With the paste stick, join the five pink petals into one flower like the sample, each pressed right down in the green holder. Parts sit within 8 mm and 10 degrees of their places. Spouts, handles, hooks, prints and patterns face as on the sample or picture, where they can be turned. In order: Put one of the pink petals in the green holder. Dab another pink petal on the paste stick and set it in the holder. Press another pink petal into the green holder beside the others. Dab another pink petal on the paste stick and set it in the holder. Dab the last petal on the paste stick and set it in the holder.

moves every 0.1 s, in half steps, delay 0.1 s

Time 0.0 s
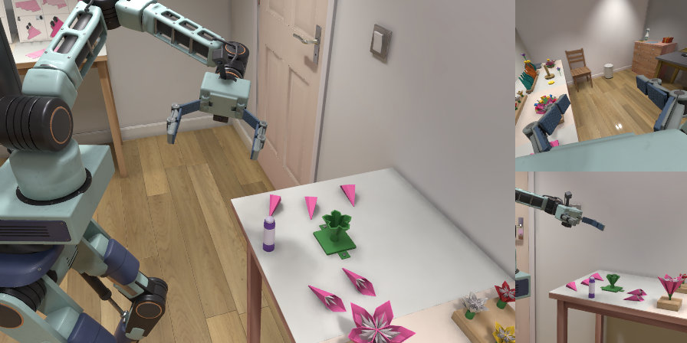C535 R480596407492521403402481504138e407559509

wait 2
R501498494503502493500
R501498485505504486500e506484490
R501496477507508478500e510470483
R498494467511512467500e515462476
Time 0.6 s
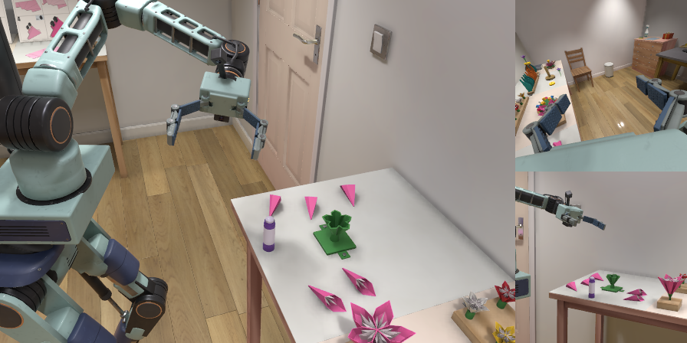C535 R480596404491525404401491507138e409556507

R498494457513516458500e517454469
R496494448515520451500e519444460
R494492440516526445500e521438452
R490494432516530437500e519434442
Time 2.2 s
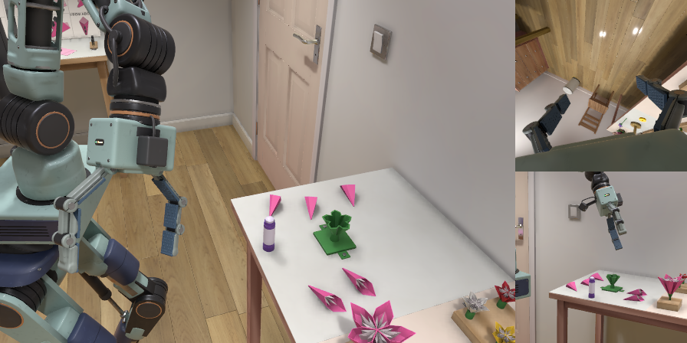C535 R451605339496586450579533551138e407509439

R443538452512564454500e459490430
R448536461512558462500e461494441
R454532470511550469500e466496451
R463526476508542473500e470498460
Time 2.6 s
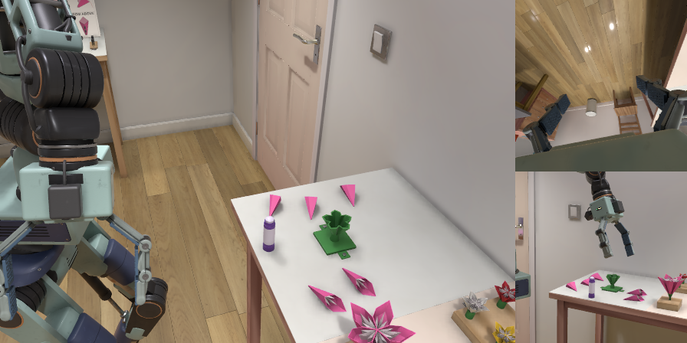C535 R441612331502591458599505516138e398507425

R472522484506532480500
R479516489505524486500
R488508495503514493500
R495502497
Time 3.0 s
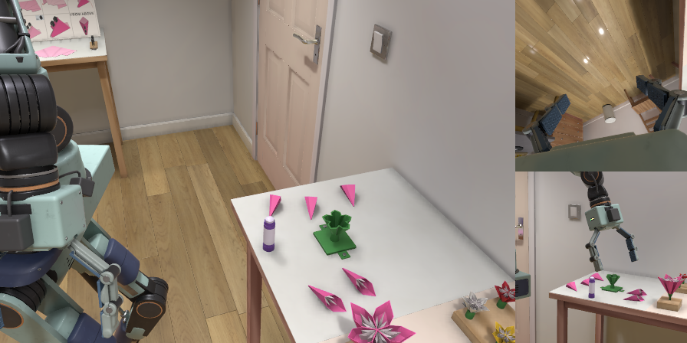C535 R435616327506592462599491493138e393507420

hold
R500500500500500500500
hold
hold
B506504507
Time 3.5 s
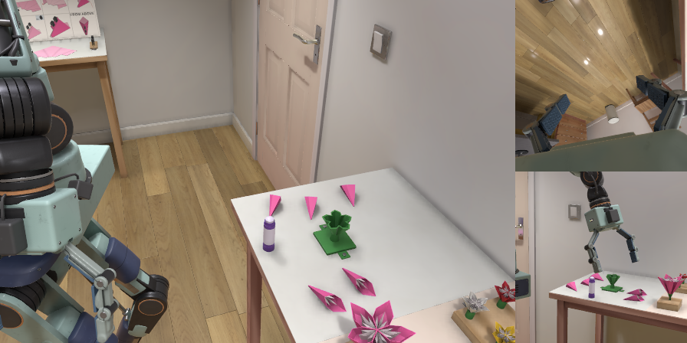C535 R435616327505592462599491492138e393507420

B517511521
B530519537
B540526549
B547531557
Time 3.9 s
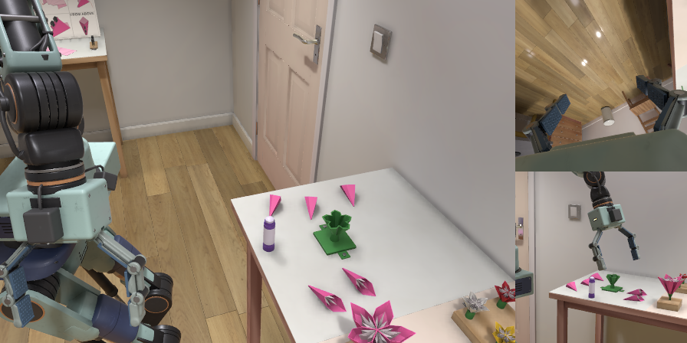C535 R451616337509592463600491500138e405507428

B548532560
B547531559
B542528553
B533522541
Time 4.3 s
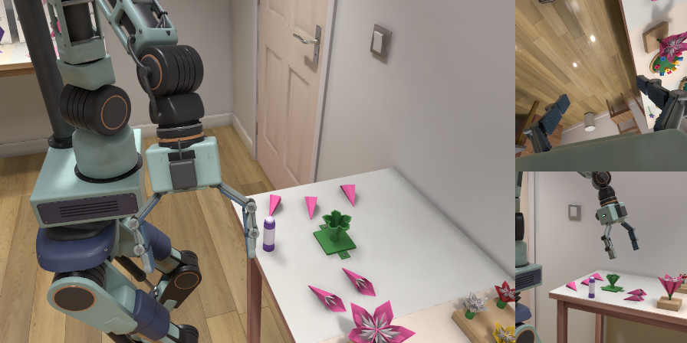C535 R487616365515592465598491517138e425507446

B522515528
B510506513
hold
hold
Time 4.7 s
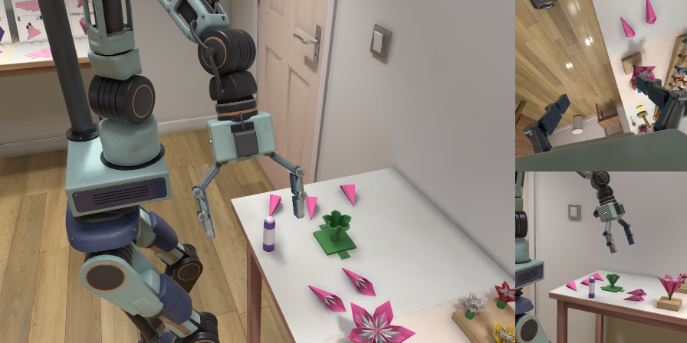C535 R500616379517592465597491524138e430507453

hold
hold
hold
hold
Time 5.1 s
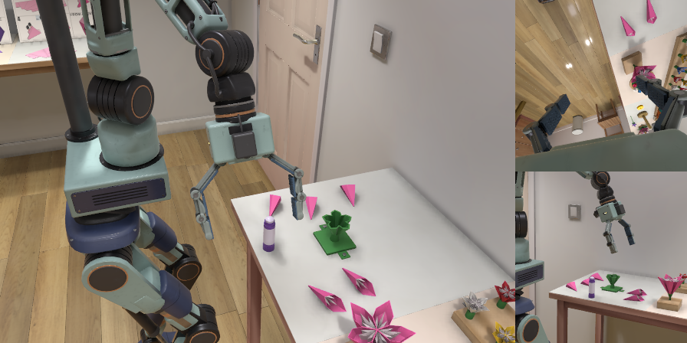C535 R499616378517592466597491524138e430507452

hold
R502500500
R504498498502500498500
R508496499504500496500
R512496499506500497500
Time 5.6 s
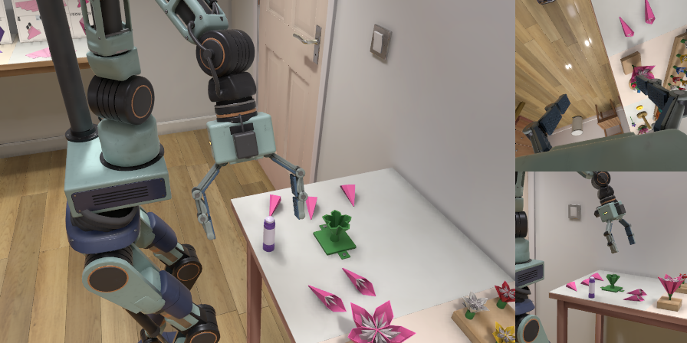C535 R500616377518593467596489524138e429507451

R516498499508498497500e496502476
R520498498511498495500e500504474
R524498500513498495500e501506468
R524502498514498495500e502508462
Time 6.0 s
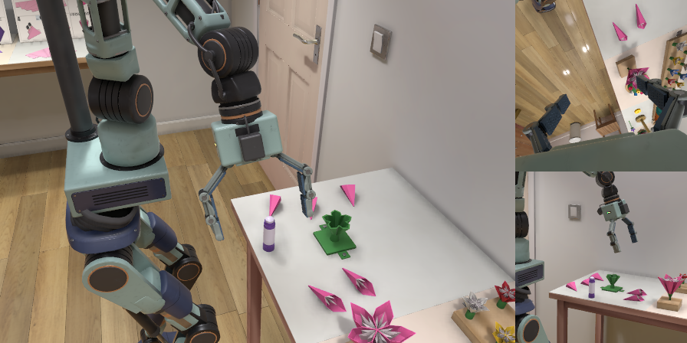C535 R504615377522594475596485524138e429508445

R526508498514496495500e508508459
R528512499516496497500e514510457
R530516501516496499500e520514456
R532520501518494500500e526516454
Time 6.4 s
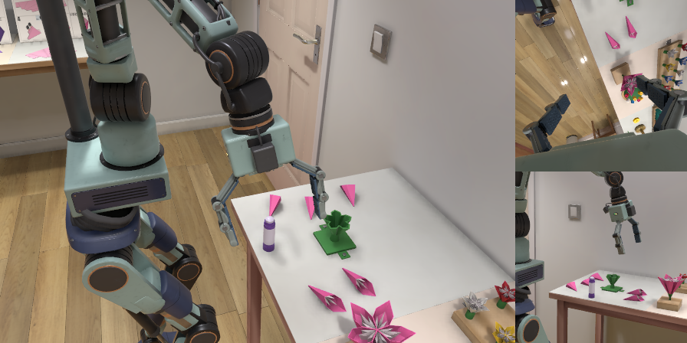C535 R510618377524596487595480525138e432511435

R532526503518494500500e534518455
R532530505518494502500e542520460
R533534507516494505500e549522464
R533536507514492505500e555524469
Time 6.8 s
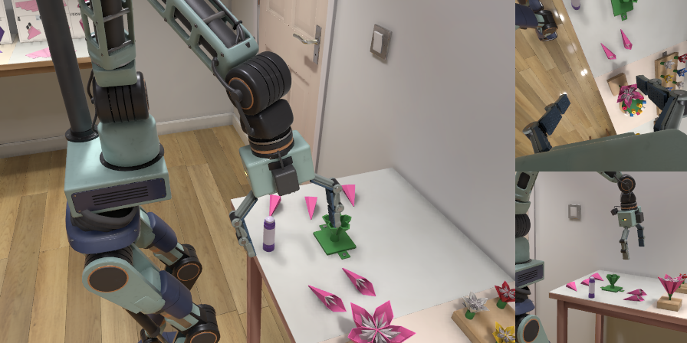C535 R517624378522598501594479526138e441515426

R533540507513490507500e561526475
R531540509511490507500e564526482
R531538511509490509500e563526492
R529534511505490509500e562526498
